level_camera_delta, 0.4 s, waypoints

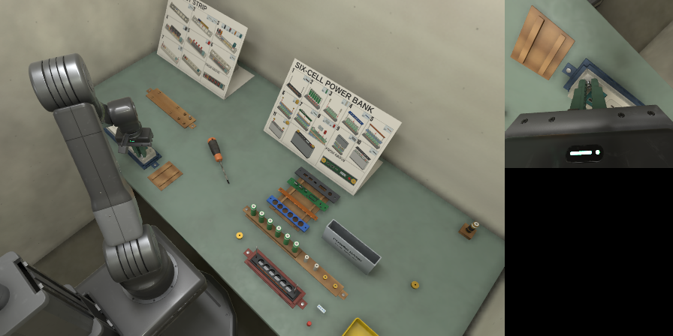R -386 1068 754, -1 100 1, -100 -1 1, 8. Base. Camera 1944, 1 84 54, 100 -1 0

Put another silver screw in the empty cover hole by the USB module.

R500501499499557500492 B500500500
